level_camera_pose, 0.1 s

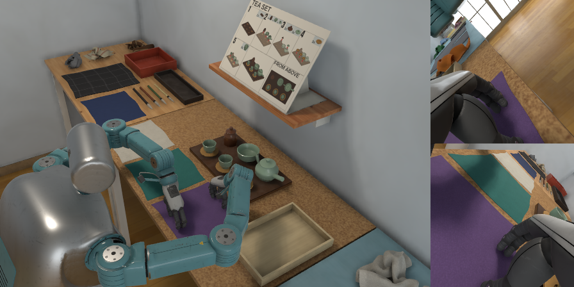R 24 1083 1128, -1 100 2, -52 -2 85, 52, tips 15 13 125, 21 80 125, 4 80 125. L -133 1083 1027, 1 100 -1, -52 2 85, 52, tips 15 -14 124, 21 -80 126, 4 -80 125. Base. Camera 1098, 1 59 81, 100 -1 0
R506771532499600502448498585052t500500500i500500500m500500500 L467771507501600499448502585052t500500500i500500500m500500500 B500500500

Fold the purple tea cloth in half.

R506772532499600502448498585051 L467772507501600499448502585051m500499500
